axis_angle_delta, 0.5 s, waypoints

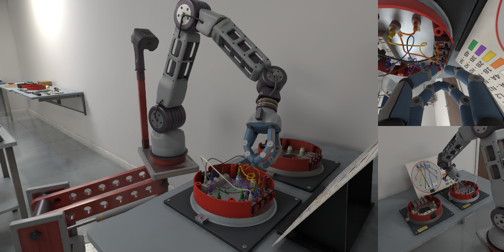R 417 -519 137, -46 -44 -77, 54 -83 14, 11, tips 18 -13 147, 18 14 146, -18 4 146, -18 -4 147. Base. Camera 23 -1037 414, 34 90 -27, 93 -36 -2

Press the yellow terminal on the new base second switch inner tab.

position: -0.6 -0.4 -2.4; rotation: -0.29 0.96 -0.03 0.8; gripper: 1.1; thumb: 0.0 0.0 0.0; index: 0.0 0.0 0.0; middle: 0.0 -5.1 -5.4; ring: 0.0 5.2 -5.5
base: 0.0 0.0 0.0
